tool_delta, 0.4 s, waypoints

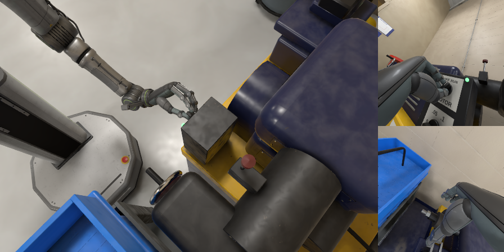R -461 340 -541, 0 100 0, 74 0 -68, 114, tips 18 -13 147, 25 124 148, 5 125 149, -15 125 145, -33 123 122. L -23 764 317, 74 0 -67, -48 70 -52, 10, tips 20 -41 149, 26 -71 150, 6 -66 149, -15 -61 145, -33 -64 130. Camera 1628, -3 94 33, 100 3 0

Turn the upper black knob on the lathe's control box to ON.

R500500500500500500500 L503496483500500500513t498508499i500492499m500491500r500490500l500490500
